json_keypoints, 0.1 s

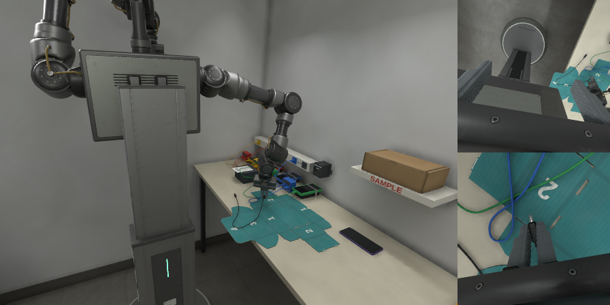R 29 -548 54, 23 -21 -95, -67 -74 0, 10. L 259 -59 640, 0 0 -100, 0 -100 0, 110. Base. Camera -855 105 653, 85 -42 -32, -44 -90 3
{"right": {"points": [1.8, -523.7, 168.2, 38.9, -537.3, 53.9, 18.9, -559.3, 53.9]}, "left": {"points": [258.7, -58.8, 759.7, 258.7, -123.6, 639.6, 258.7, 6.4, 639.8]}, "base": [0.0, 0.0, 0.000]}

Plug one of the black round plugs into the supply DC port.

{"right": {"points": [29.2, -533.6, 186.9, 63.9, -550.9, 72.7, 45.7, -568.6, 72.7]}, "left": {"points": [260.3, -58.5, 759.3, 260.3, -123.4, 639.2, 260.2, 6.6, 639.3]}}
